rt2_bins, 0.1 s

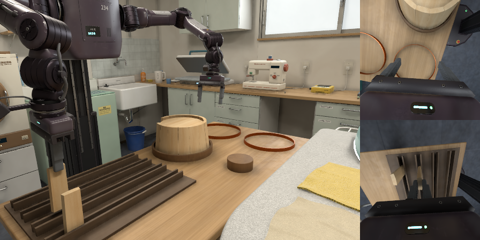R 482 -432 162, -10 1 -99, -99 11 10, 11. L 450 356 172, 0 -21 -98, -100 -4 0, 100. Base. Camera 1026 -700 401, -56 79 -26, 82 57 -3

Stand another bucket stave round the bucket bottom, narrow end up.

0 126 146 133 128 129 135 255 128 128 128 128 128 128 22 128 128 128
